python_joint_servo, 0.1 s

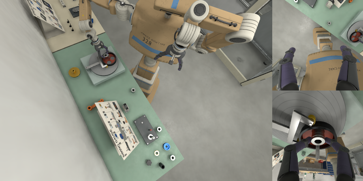R joints 82 100 -118 124 -48 3 -67, 165 -396 118, 4 40 -92, -100 9 0, 33, tips 0 -24 145, 0 26 146. L joints 155 10 -100 98 -84 63 -95, 261 111 532, 0 0 -100, 0 -100 0, 126, tips 0 75 146, 0 -74 147. Torso joints 657. Base. Camera 685 36 1144, -31 -4 -95, -40 91 10
right.servo_j([1.424, 1.740, -2.065, 2.165, -0.841, 0.060, -1.172])
right.gripper.move(0.033)
right.move_thumb(0.000, -0.024, 0.145)
right.move_index(0.000, 0.026, 0.146)
left.servo_j([2.703, 0.171, -1.748, 1.706, -1.470, 1.106, -1.653])
left.gripper.move(0.126)
left.move_thumb(0.000, 0.075, 0.146)
left.move_index(0.000, -0.074, 0.147)
torso.move(0.657)
base.move(0.000, 0.000, 0.000)

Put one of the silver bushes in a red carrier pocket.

right.servo_j([1.408, 1.719, -2.089, 2.146, -0.800, 0.052, -1.182])
right.gripper.move(0.018)
right.move_thumb(0.000, 0.004, 0.133)
right.move_index(0.000, -0.015, 0.125)
